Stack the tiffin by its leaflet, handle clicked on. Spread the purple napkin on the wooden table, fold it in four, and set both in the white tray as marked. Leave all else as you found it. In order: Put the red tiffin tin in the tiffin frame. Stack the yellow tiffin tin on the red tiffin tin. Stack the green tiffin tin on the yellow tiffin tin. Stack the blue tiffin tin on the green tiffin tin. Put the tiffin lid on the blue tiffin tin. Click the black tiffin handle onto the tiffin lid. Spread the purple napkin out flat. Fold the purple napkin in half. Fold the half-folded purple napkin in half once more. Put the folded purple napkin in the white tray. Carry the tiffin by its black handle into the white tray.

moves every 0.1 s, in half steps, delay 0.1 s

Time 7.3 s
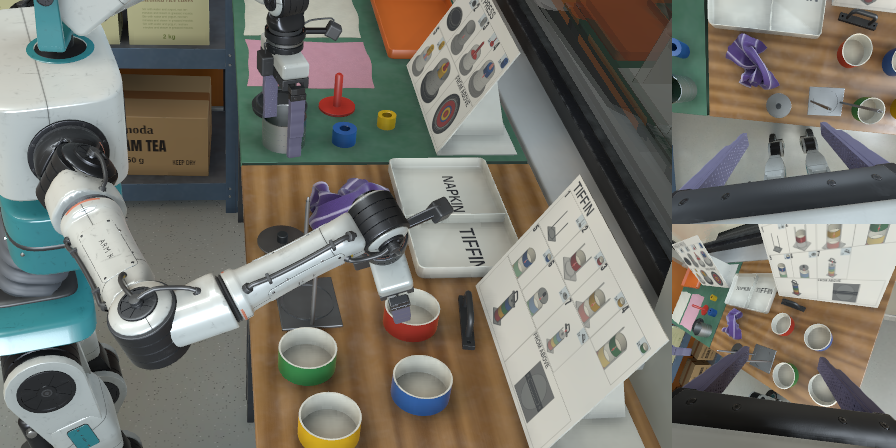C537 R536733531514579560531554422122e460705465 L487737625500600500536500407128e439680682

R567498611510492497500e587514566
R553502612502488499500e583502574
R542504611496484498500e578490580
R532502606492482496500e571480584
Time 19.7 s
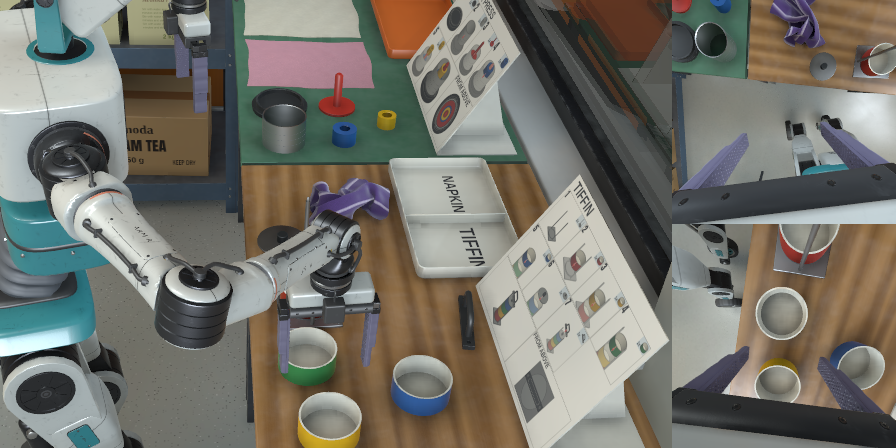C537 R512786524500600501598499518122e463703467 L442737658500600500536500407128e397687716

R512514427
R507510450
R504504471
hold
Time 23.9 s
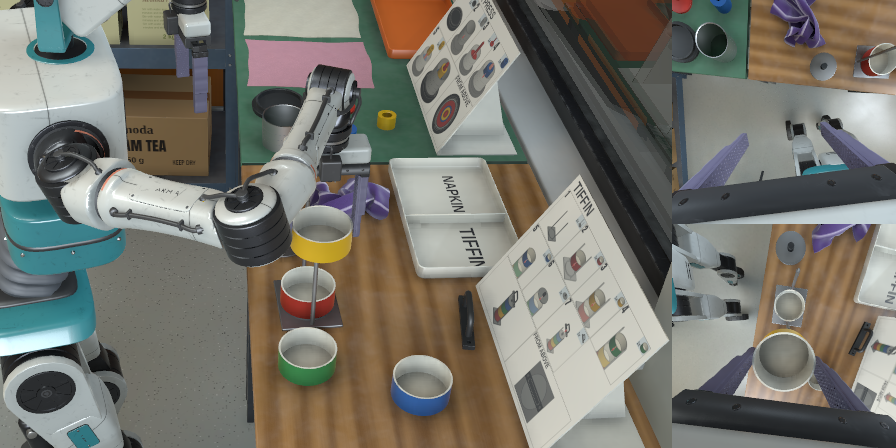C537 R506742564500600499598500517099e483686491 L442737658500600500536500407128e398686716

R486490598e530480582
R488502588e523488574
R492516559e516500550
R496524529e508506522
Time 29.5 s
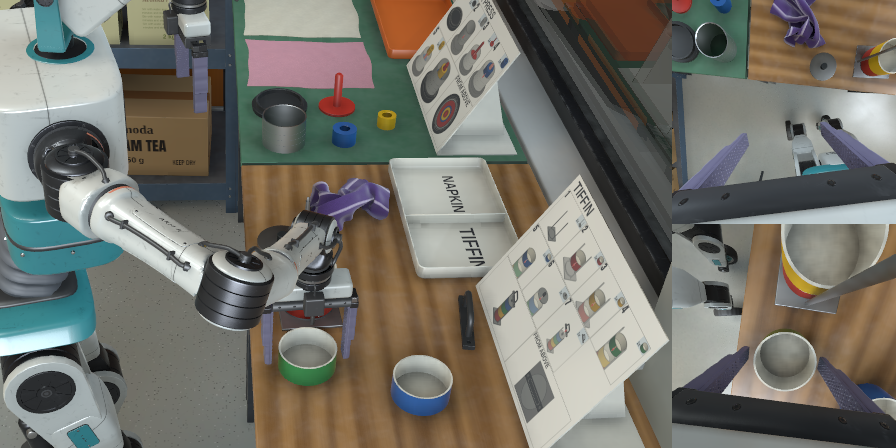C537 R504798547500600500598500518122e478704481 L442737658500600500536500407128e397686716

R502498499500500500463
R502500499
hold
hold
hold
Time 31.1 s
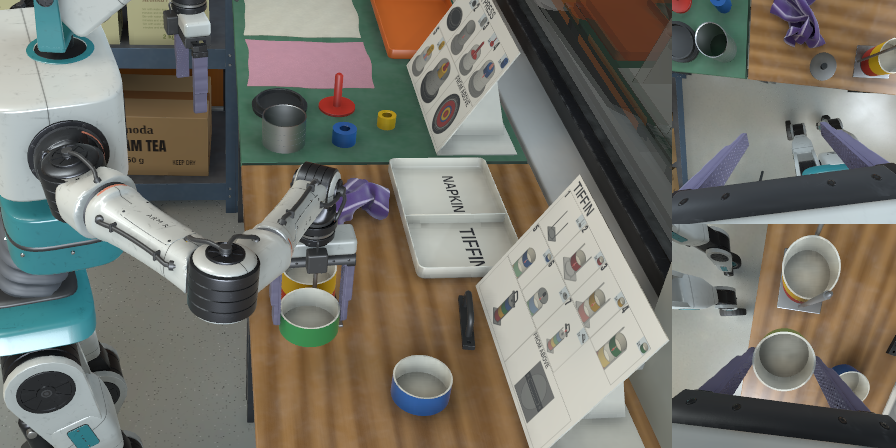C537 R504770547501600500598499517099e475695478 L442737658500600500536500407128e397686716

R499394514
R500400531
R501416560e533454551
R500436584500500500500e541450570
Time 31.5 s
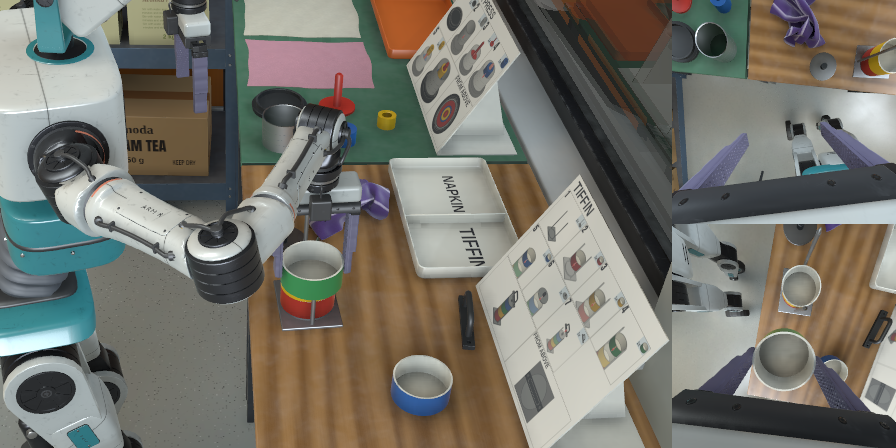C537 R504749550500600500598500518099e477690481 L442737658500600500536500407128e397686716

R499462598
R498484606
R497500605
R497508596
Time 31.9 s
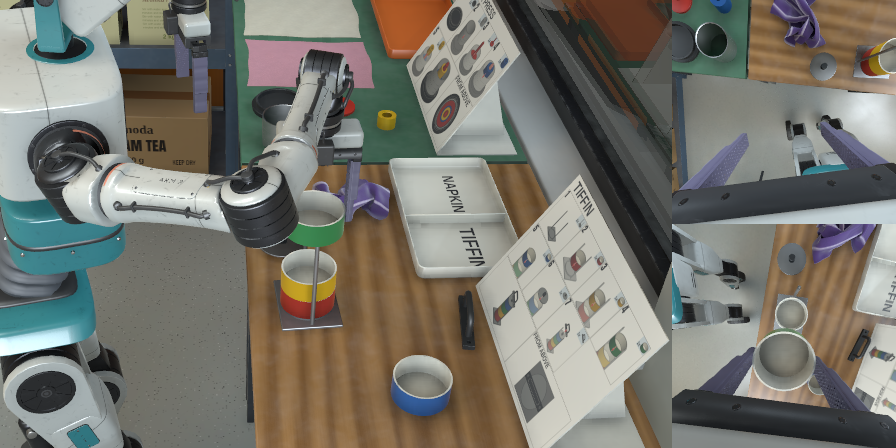C537 R503740574500600499598500518099e488681504 L442737658500600500536500407128e398686716

R500518568
R501522538e509500529
R502516514
hold
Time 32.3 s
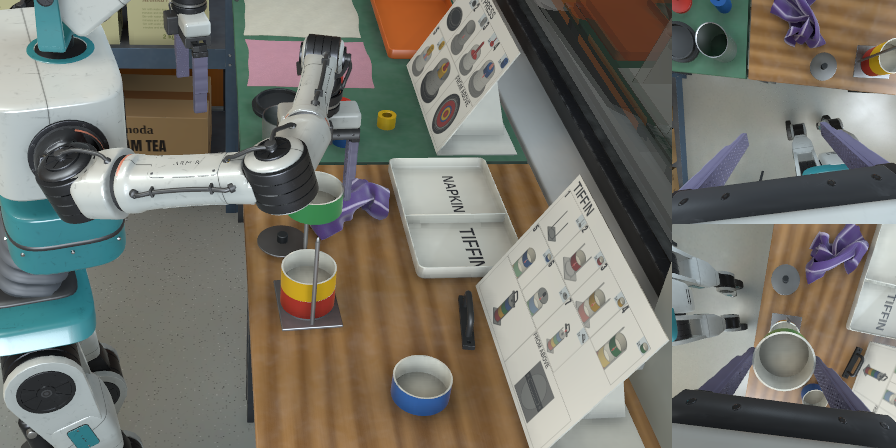C537 R503744587500600500598500518099e491680513 L442737658500600500536500407128e397686716

hold
hold
R499514498
R499534498
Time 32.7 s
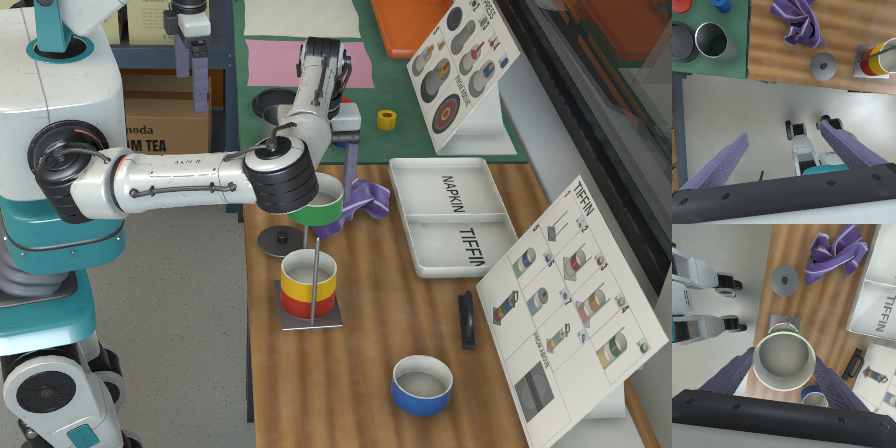C537 R503744587500600500598500518099e491681512 L442737658500600500536500407128e397686716

R499560498
R502580499
R500592500e507534499
R500592500
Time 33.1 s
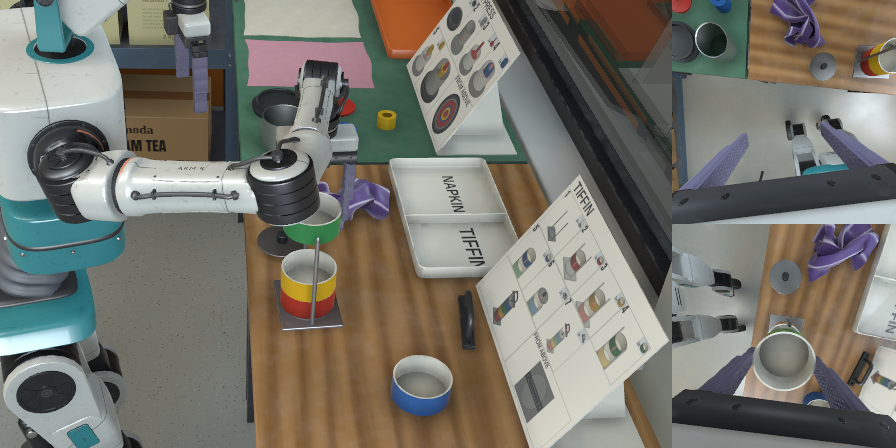C537 R503759586500600500598500517099e493688512 L442737658500600500536500407128e397686716

R500578500
R500558500
R500538500
R500522500
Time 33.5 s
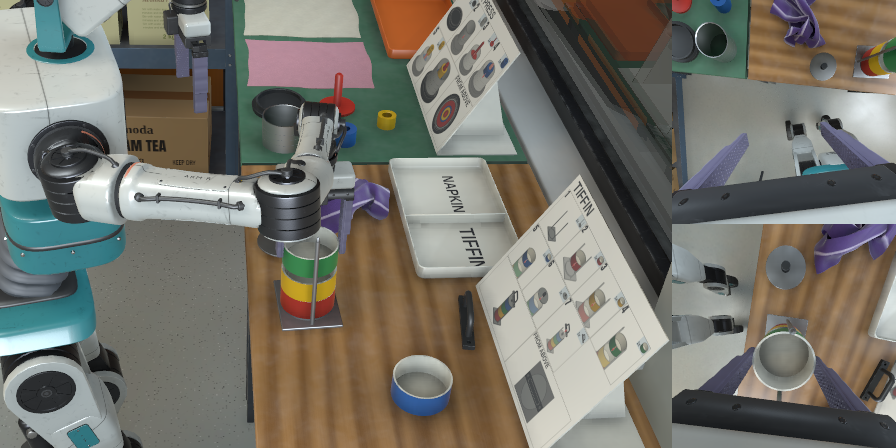C537 R503774586500600500598500518099e494694513 L442737658500600500536500407128e397686716

R500510500
hold
hold
R500502500500500500517
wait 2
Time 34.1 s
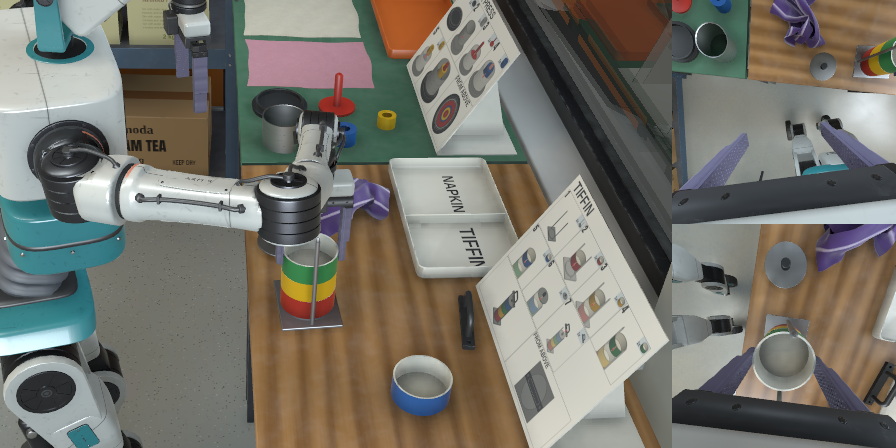C537 R503776586500600500598500518099e494695513 L442737658500600500536500407128e397686716

hold
hold
hold
R500492500
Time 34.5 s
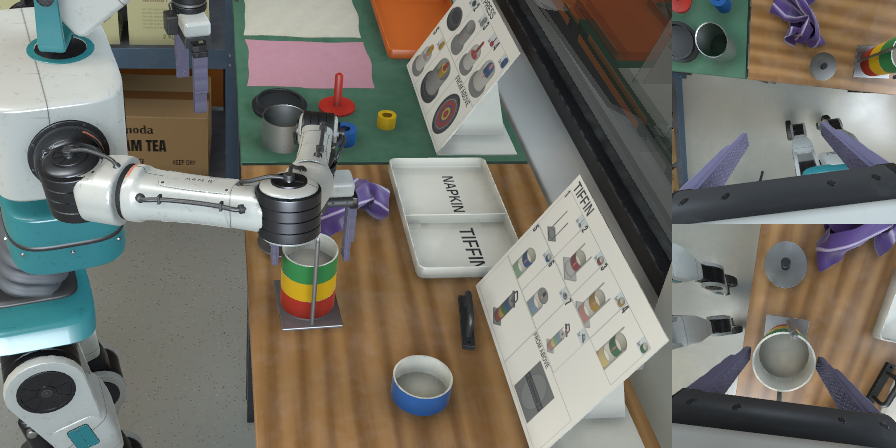C537 R503777586500600500598500518116e494695513 L442737658500600500536500407128e397686716

R500478500
R503454500
R506430500e495466497
R524426503500500500506e495464504
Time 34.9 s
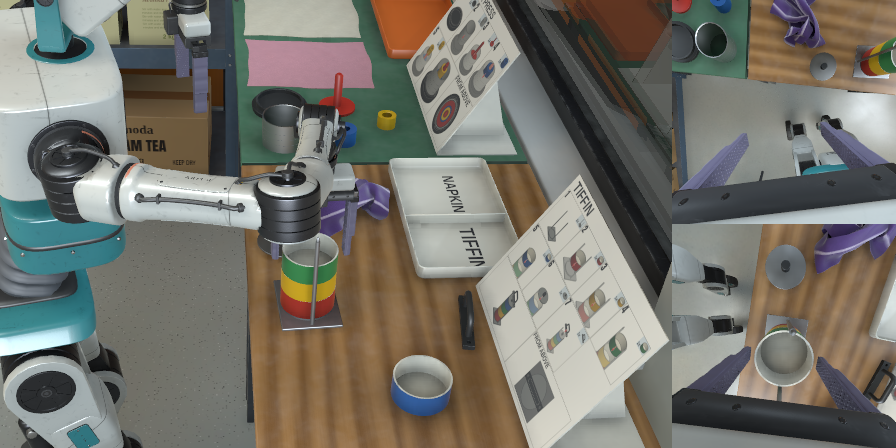C537 R503771586500600500598500518116e494693513 L442737658500600500536500407128e397686716

R550438510e499474514
R574458511e503486526
R589478506
R585500489
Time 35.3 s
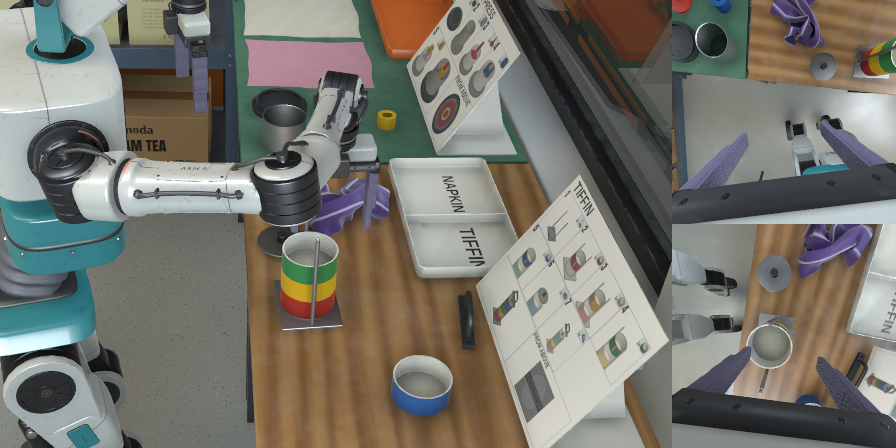C537 R513758588500600500598500518122e493687515 L442737658500600500536500407128e397686716

R571520461
R559536437
R549544422
R543548417e489518449
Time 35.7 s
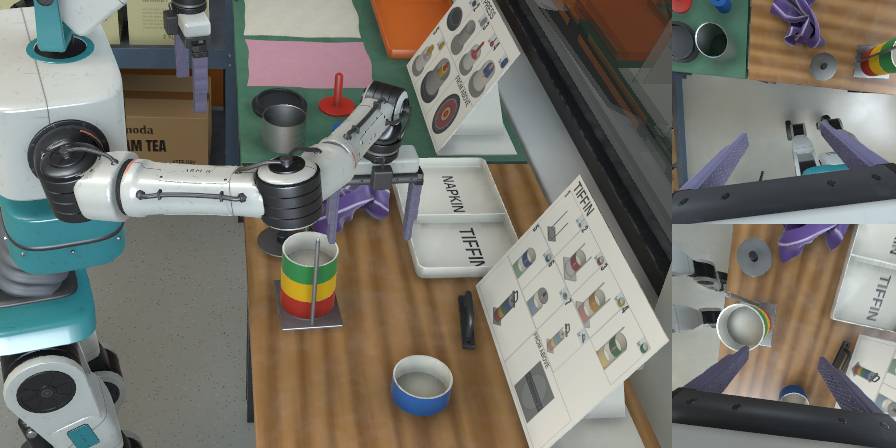C537 R531762578500600500598500518122e493692512 L442737658500600500536500407128e397686716

R540548417
R540548417
R540550417
R538548418
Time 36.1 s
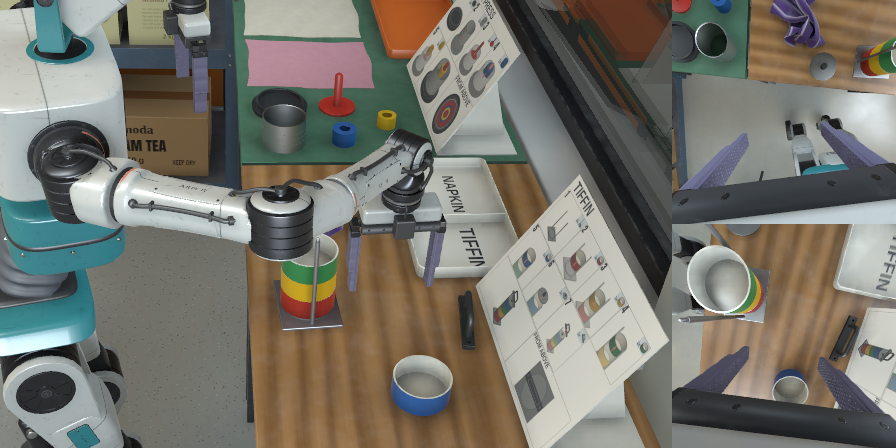C537 R539773560500600500598500518122e491697502 L442737658500600500536500407128e397686716

R540548417e490520472
R538546421e490518479
R535544423e494518484
R530536436e497514490
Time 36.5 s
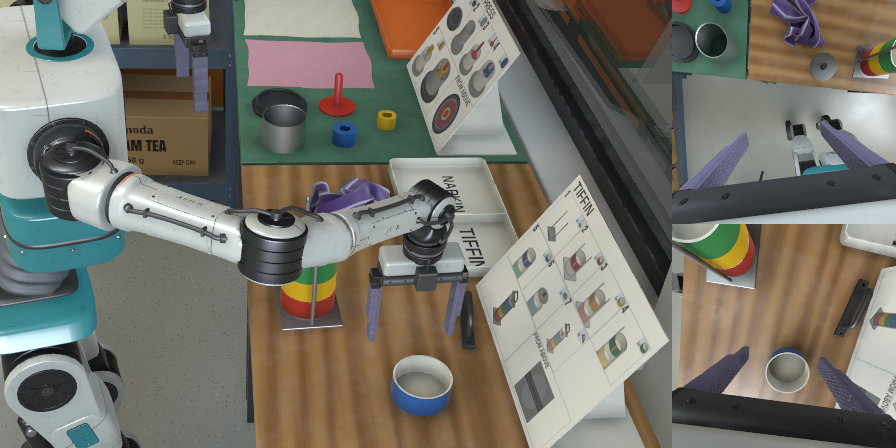C537 R547782544500600500598500518122e489701498 L442737658500600500536500407128e397686716

R522524455
R513512476
hold
R500502500
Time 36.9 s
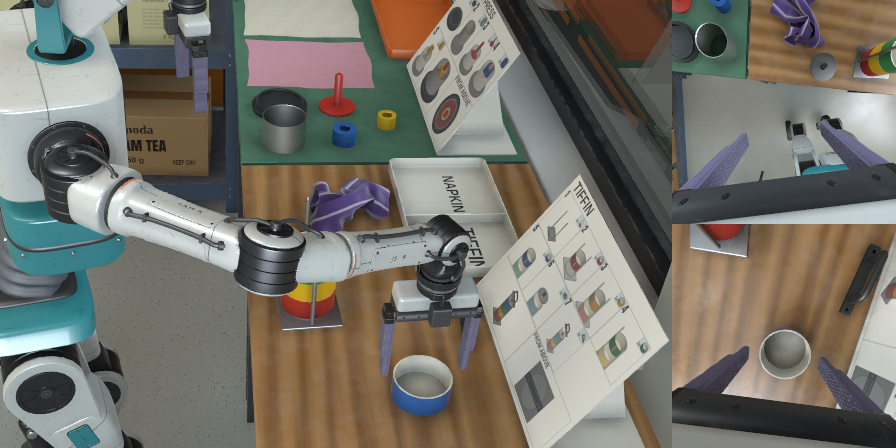C537 R552788534500600500598500518122e489703497 L442737658500600500536500407128e397686716

hold
R500500500
R500504500
R501514502
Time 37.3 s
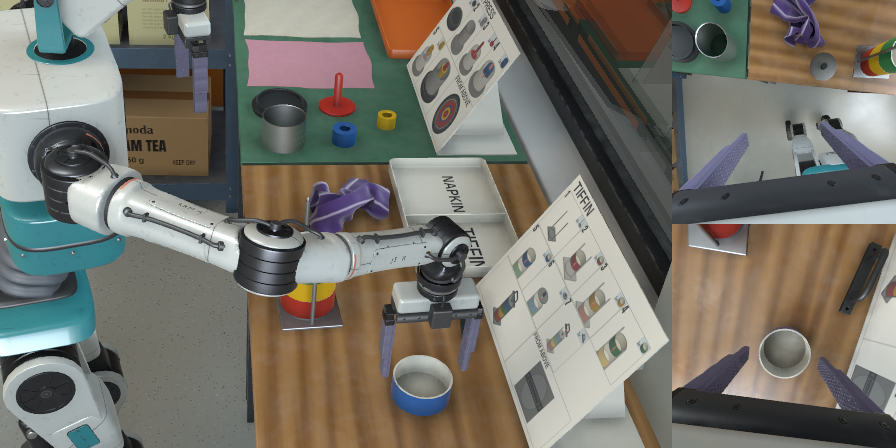C537 R552788534500600500598500518122e489704497 L442737658500600500536500407128e397686716

R501526502
R502536499
R502538499
R500530500
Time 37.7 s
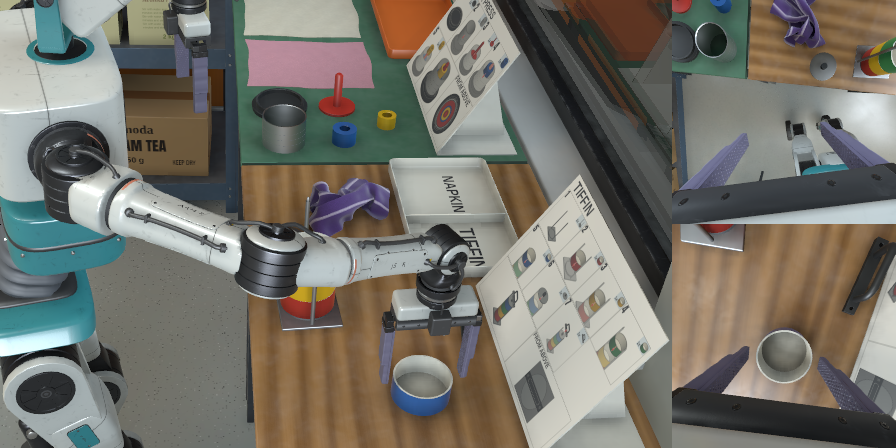C537 R552795534500600500598500518122e489707499 L442737658500600500536500407128e397686716

R500518500
hold
R500502500
R500500500500500500463
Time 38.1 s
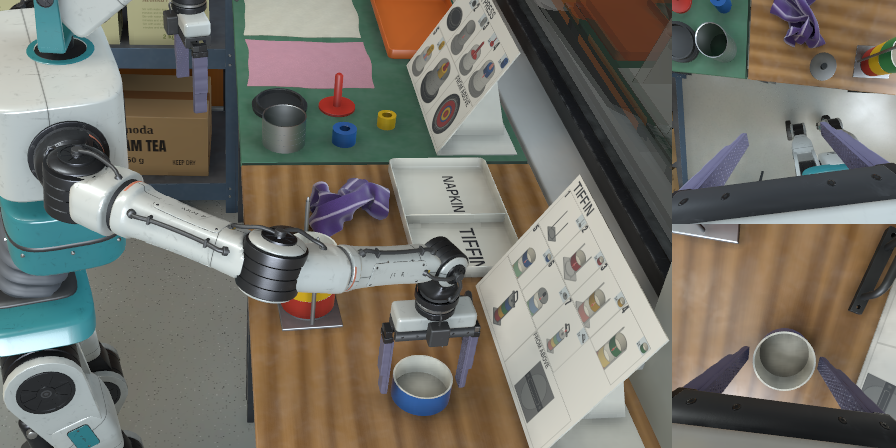C537 R552798534500600500598500518122e489708499 L442737658500600500536500407128e397686716

hold
R500502500
hold
hold
hold
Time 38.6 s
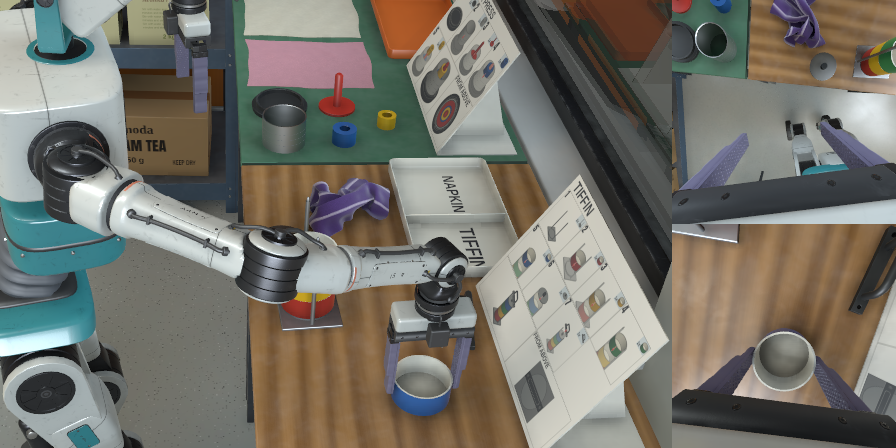C537 R552798534500600500598500518099e489708499 L442737658500600500536500407128e397686716

hold
hold
R500484500
R498464501
R498438504
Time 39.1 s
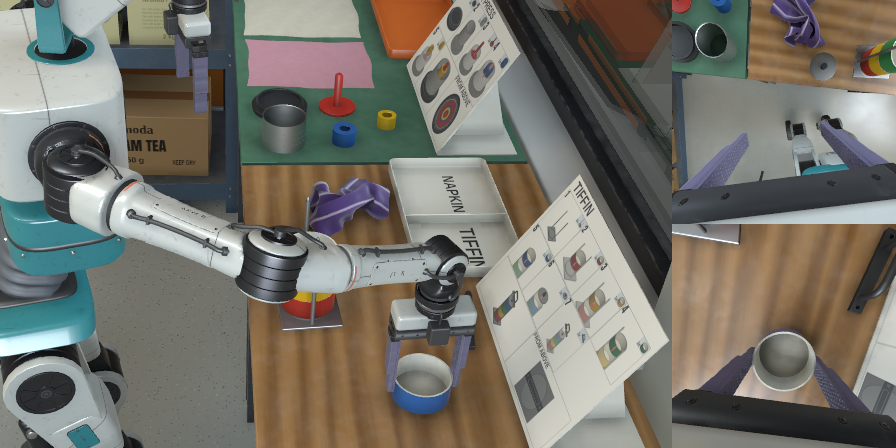C537 R552796534500600500598500518099e489708499 L442737658500600500536500407128e397686716

R495418507
R488406513e494456487 Le500498500
R480404522e493456488
R472406529e491456489
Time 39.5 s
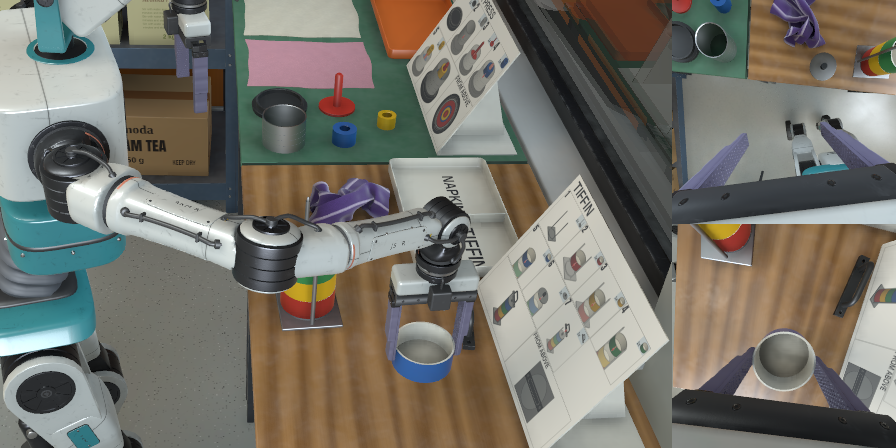C537 R550778536501600500598499518099e488701496 L442737658500600500536500407128e397686716

R466410537
R458418546
R450428553
R445436559
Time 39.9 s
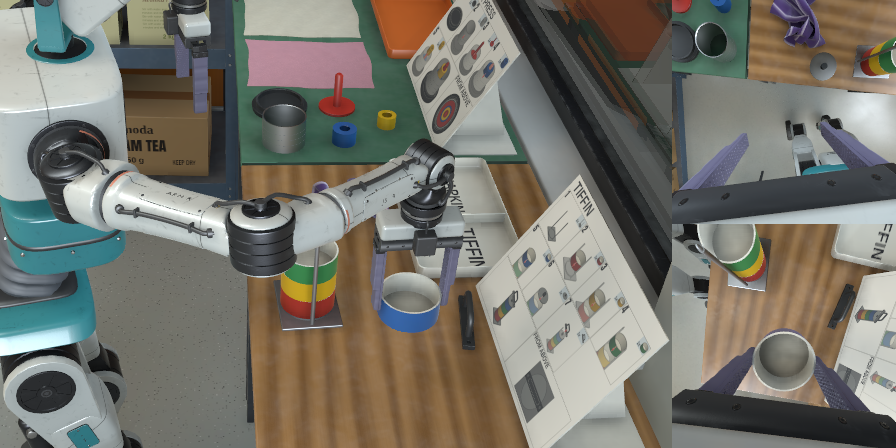C537 R542759545501600500598499518099e486692494 L442737658500600500536500407128e397686716

R442444565
R437454568
R434460571e504474520
R433464572e507470530
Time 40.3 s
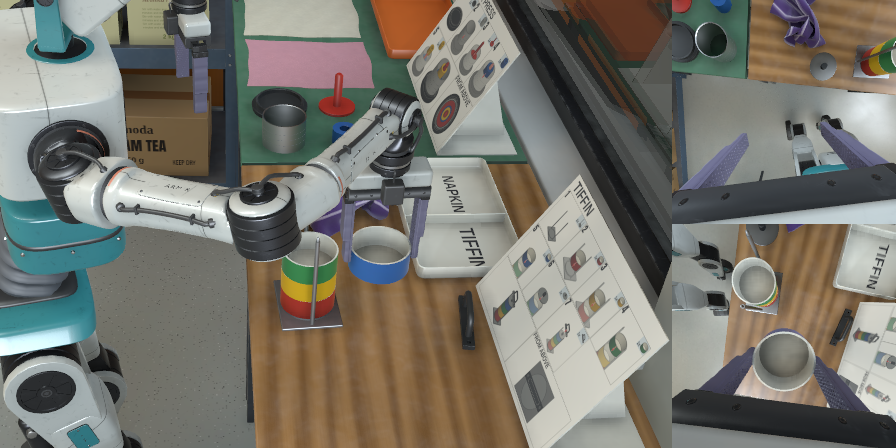C537 R527747561501600500598499518099e487686498 L442737658500600500536500407128e397686716

R433468572e510474536
R433472572e510480536
R433478572e509480539
R436490570e511482543
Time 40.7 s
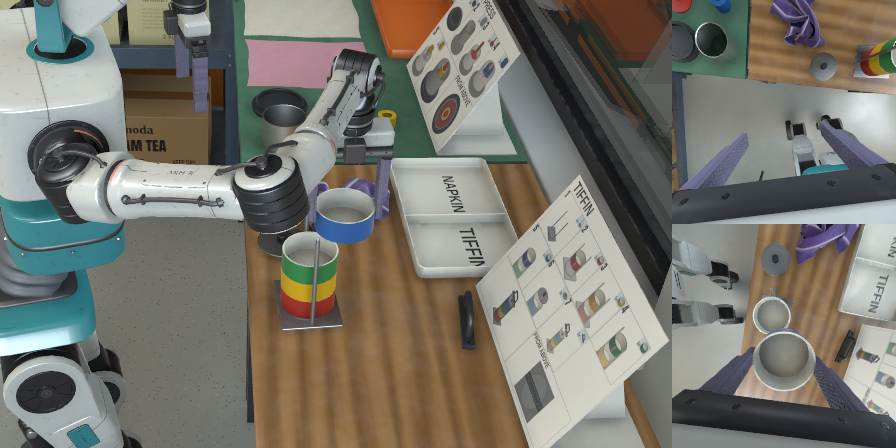C537 R514741575501600500598500517099e488682503 L442737658500600500536500407128e397686716

R442504562
R462518542
R481524521
R495516507
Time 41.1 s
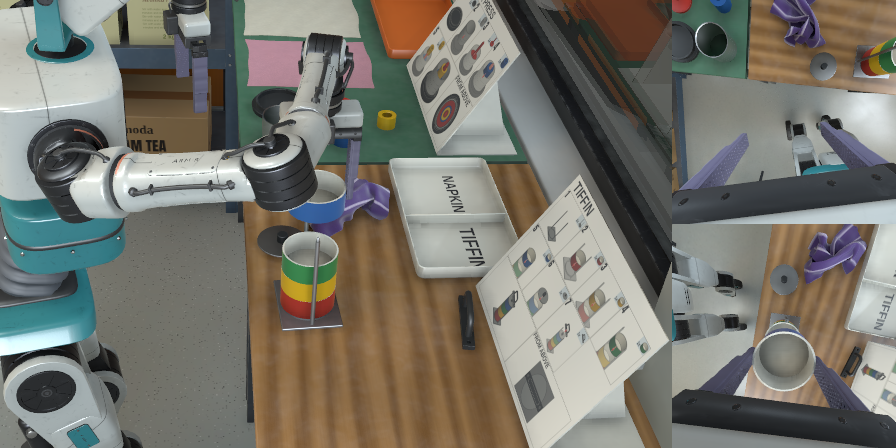C537 R503743586500600499598500518099e491679512 L442737658500600500536500407128e397686716

hold
hold
hold
R499516498
R500536497
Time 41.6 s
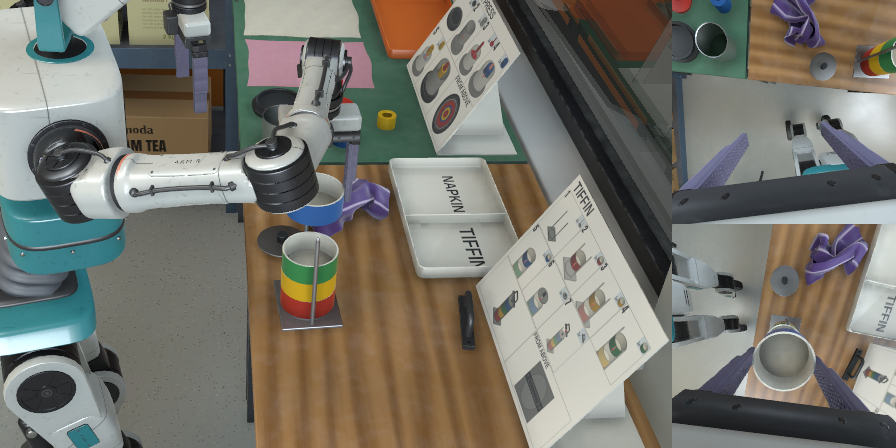C537 R503744587500600500598500518099e491681512 L442737658500600500536500407128e397686716

R500560497
R500576500
R500574500e506526500
R500560500
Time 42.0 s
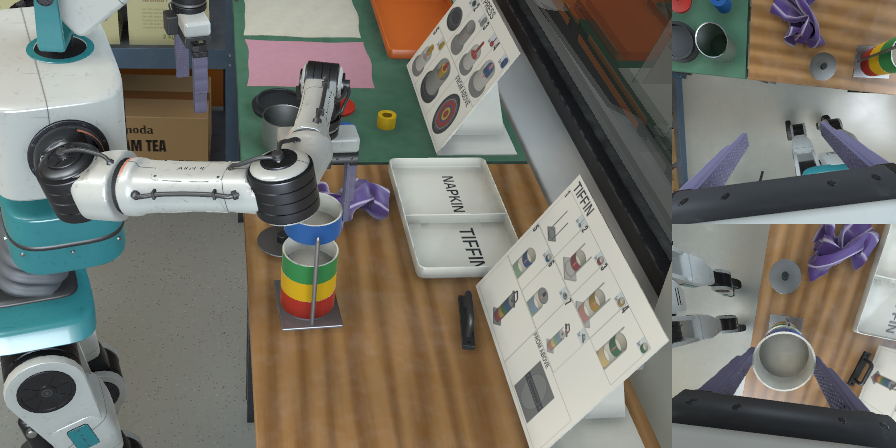C537 R503756586500600500598500518099e492686512 L442737658500600500536500407128e397686716

R500540500
R500524500
R500510500
hold
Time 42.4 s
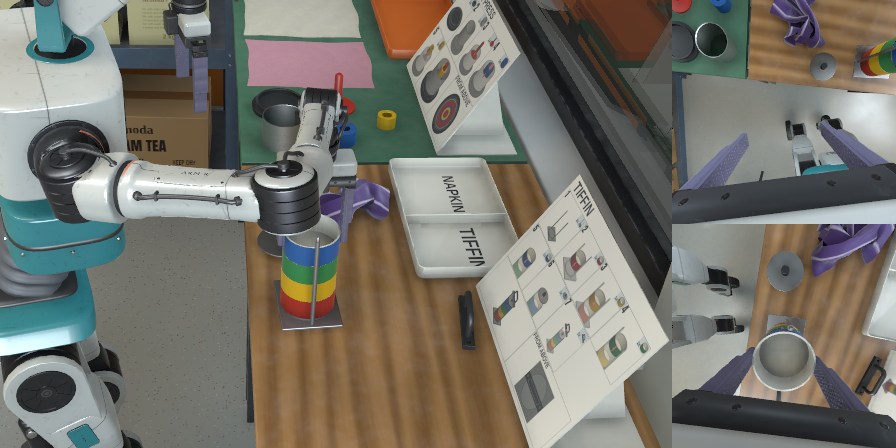C537 R503766586500600500598500518099e493690512 L442737658500600500536500407128e397686716

hold
R500504500500500500517 L496500508
R500500500 L493500519
R500486500 L492500522
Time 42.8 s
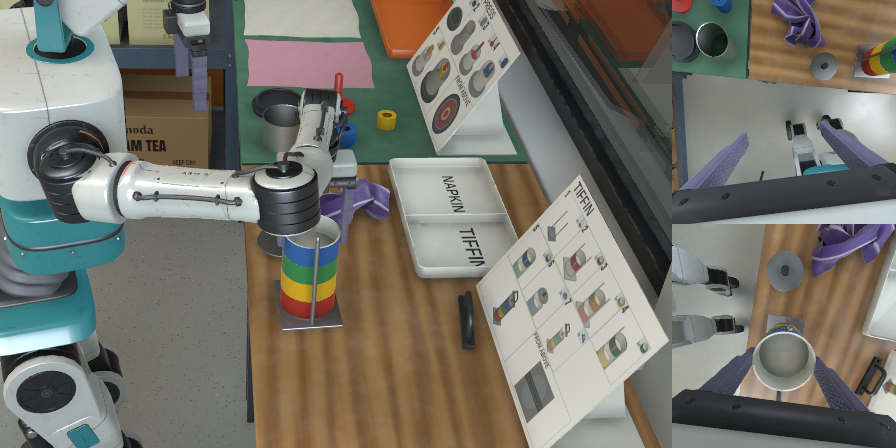C537 R503766586500600500598500518114e493690512 L441737660500600500536500407128e395687717

R500466503 L493500519
R496442511 L495500512
R491426526500500500460
R484436553500500500460e501462551
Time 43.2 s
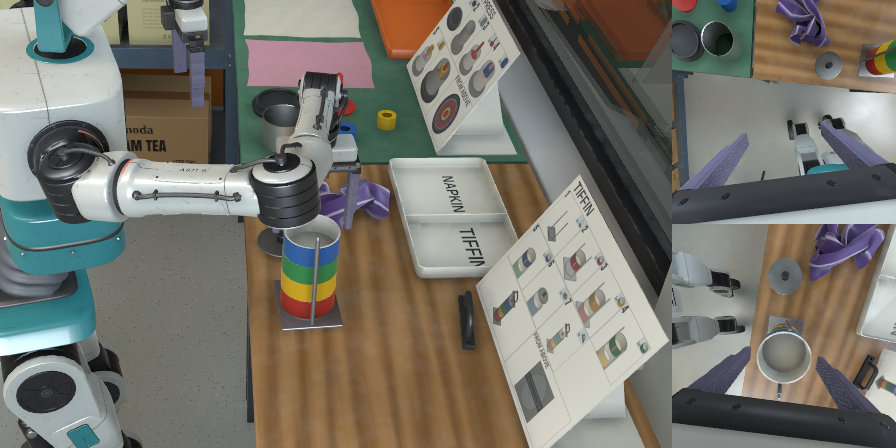C537 R502757588500600500598500518116e493687513 L440737662500600500536500407128e392688718

R478458576500500500460e504468576
R472486591500500500460e505486590
R469510597500500500465e503500597
R471532595e499510595
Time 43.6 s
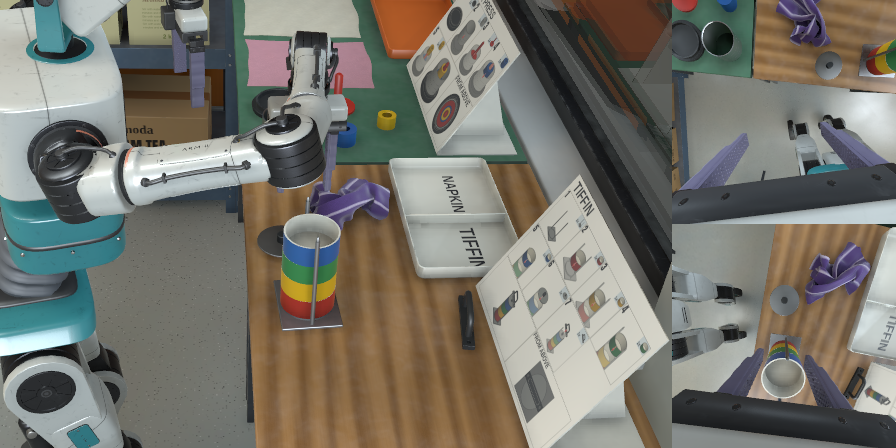C537 R497750605500600500598500518062e493681528 L440737663500600500536500407128e392688718

R473548589
R476566577
R480580564
R486594548
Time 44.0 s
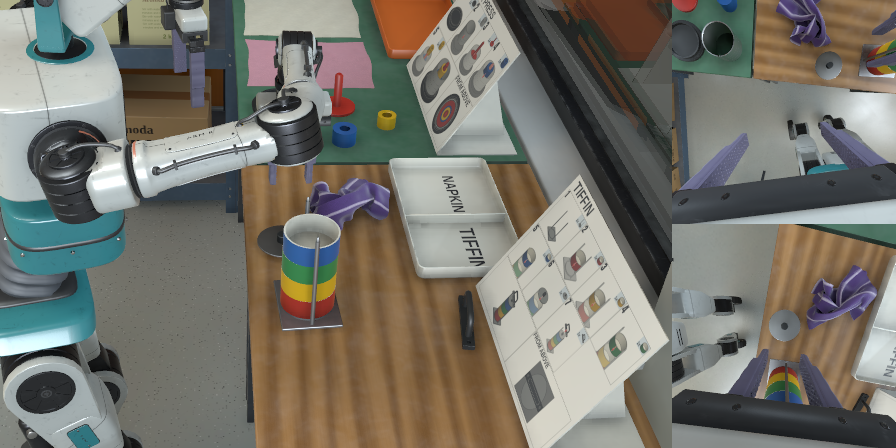C537 R491762624500600499598500518055e493686548 L440737663500600500536500407128e393688718

R490600535e495548538
R494600521
R498592510
R500570506
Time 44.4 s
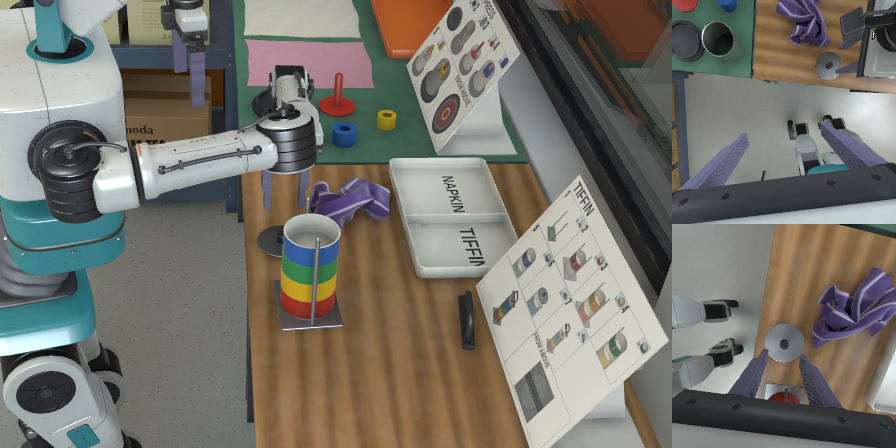C537 R489783631500600499598500518055e491697557 L440737663500600500536500407128e393688718

R500546503
R500522500
hold
hold
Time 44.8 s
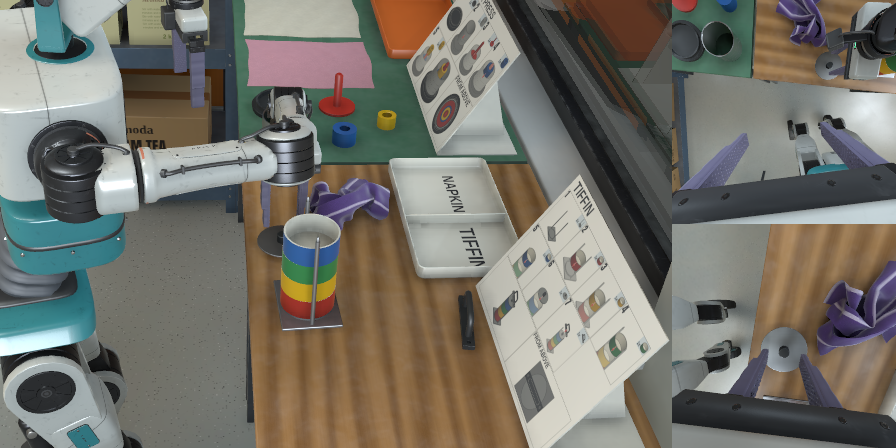C537 R489791631500600500598500518055e491703559 L440737662500600500536500407128e392688718

hold
R500510500
R500522500
R500532500
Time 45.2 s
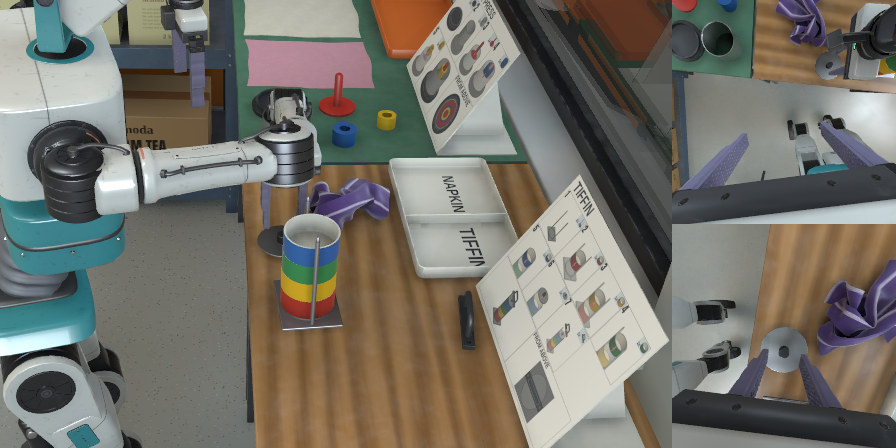C537 R489793631500600500598500518055e491704559 L440737662500600500536500407128e392688718

R502538499e496514511
R500534500e497512505
R500524500
R500512500
